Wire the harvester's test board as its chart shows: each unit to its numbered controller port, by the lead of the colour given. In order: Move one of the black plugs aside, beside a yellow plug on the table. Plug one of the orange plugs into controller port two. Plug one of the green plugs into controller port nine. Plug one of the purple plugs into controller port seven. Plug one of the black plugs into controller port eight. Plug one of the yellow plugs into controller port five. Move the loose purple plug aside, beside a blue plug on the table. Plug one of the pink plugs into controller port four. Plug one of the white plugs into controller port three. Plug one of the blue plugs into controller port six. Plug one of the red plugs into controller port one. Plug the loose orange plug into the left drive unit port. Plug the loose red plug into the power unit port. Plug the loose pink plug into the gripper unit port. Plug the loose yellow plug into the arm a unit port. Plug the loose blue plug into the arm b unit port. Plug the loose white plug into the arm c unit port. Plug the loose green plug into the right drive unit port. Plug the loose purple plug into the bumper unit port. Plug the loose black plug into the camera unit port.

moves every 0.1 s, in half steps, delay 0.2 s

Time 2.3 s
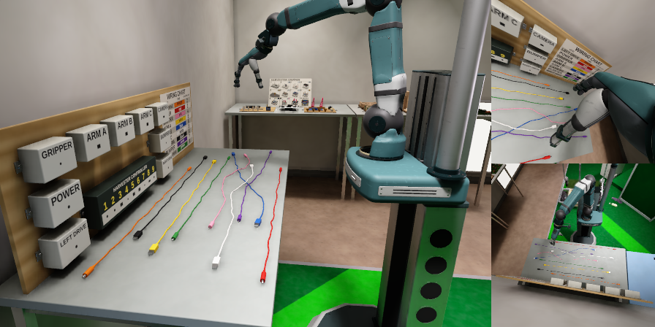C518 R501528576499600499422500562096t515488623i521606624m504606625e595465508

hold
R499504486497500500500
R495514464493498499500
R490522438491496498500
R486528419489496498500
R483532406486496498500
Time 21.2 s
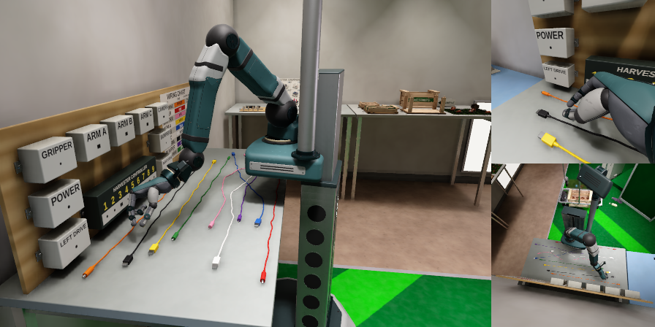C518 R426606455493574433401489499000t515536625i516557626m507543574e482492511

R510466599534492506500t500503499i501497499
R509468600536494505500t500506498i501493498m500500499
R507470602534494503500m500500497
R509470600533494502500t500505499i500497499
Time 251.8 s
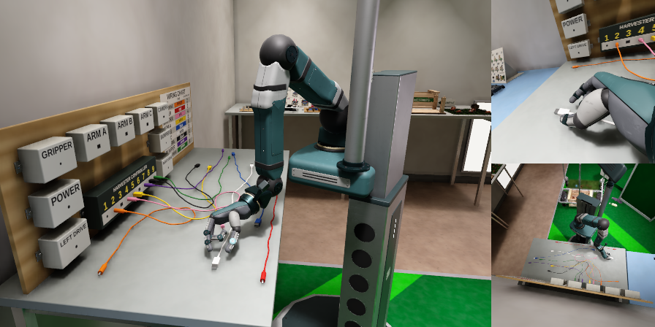C518 R481617432491556418401500511018t515524624i516570626m506543574e520503478

R500518494500500500500
R500510500
hold
R502502501500500500500i499500500
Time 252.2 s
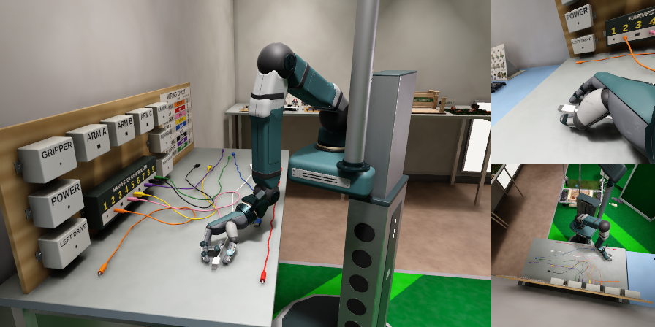C518 R480621429491556418401500510018t516524624i516570626m506543574e519506476

Rt498505500i499495500
hold
Rt499505500i500494500
Rt499505500i500493500
Rt499505500i500493500
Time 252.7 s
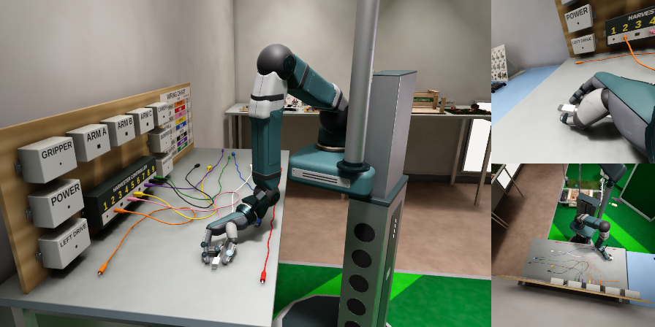C518 R480621429491556417401500510014t516526625i515568626m506543574e519507476

Rt499505500i500492500
R500504500t499505499i501492499
Rt499506499i501491499
Rt499505499i501493498
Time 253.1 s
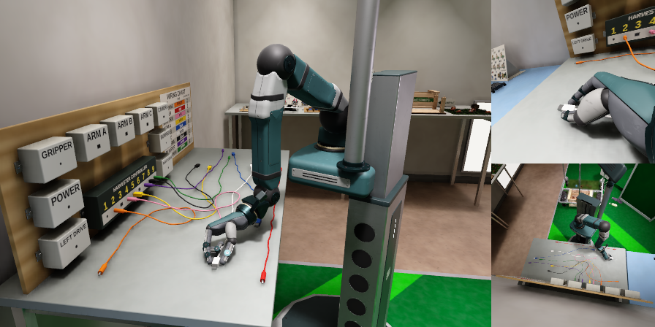C518 R480621429491556417401500510005t516532625i516561627m506543574e519507476

Rt499510497i501489496m500500497
Rt500515495i502484494
Rt500516495i502484494m500500497
Rt501517495i503484494m500500497
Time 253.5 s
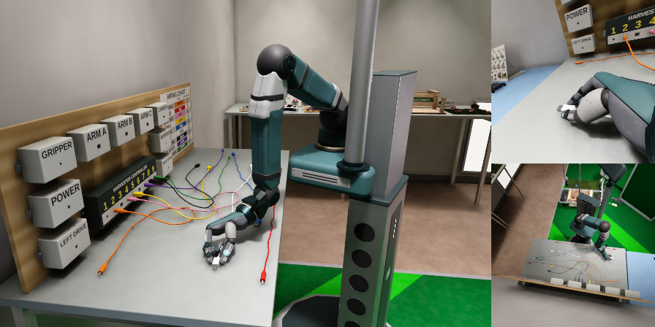C518 R480621429491556417401500510004t516532625i516559626m506543574e519507476

Rt500516495m500500497
Rm500500497
Rm500500497
hold
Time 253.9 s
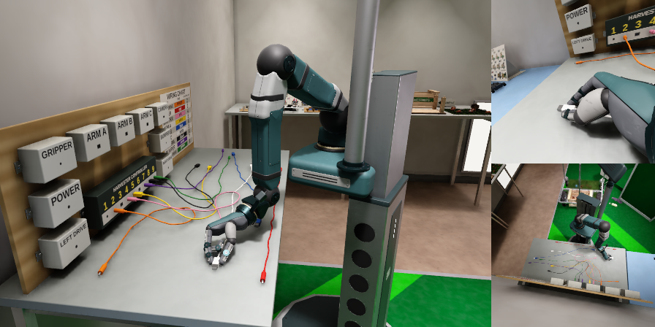C518 R480621429491556417401500510003t517533625i516558626m506544569e519507476

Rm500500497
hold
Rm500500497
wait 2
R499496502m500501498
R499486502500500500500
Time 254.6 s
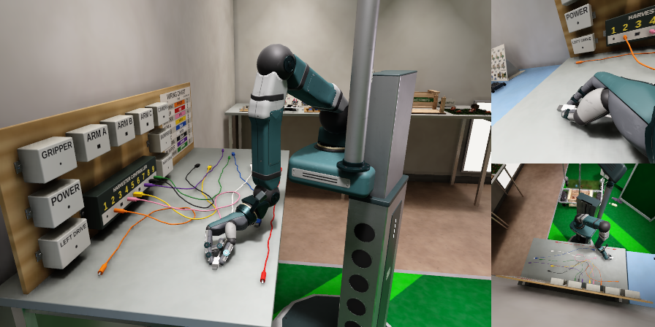C518 R480621429491556417401500510003t517533625i516558626m506544564e519507476

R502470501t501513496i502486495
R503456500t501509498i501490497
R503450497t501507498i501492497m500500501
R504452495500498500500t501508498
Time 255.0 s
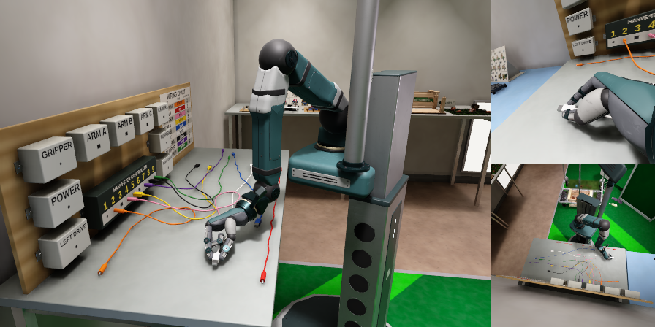C518 R480617429491556417401500510004t515533625i516558626m506545562e520504477

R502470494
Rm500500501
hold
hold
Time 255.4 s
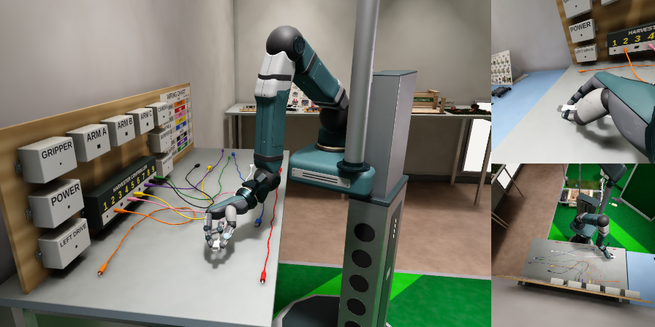C518 R481609428492556417400500510004t516532625i516558626m506545563e525496481

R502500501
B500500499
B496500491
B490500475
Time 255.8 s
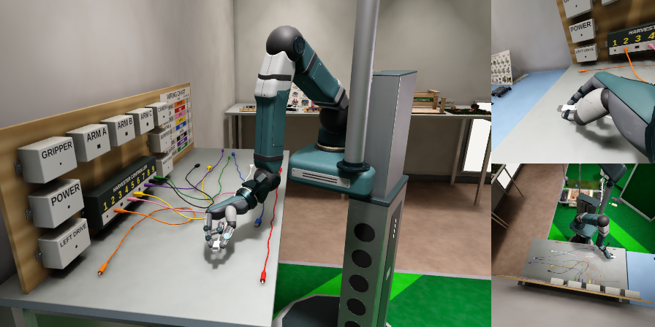C518 R481609428492556417400500510004t516532625i516558626m506545564e525495481

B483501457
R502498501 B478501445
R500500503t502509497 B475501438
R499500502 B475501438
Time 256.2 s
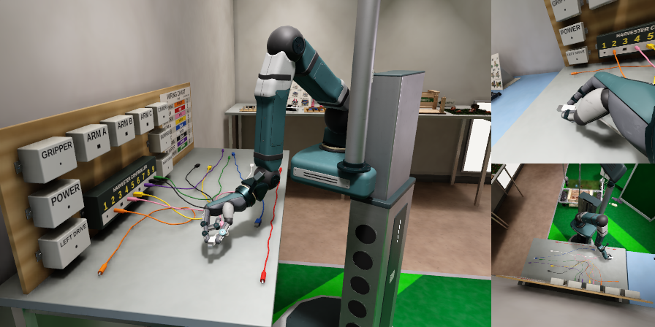C518 R477609436484556418402500519004t516532625i516558626m506545564e525496483

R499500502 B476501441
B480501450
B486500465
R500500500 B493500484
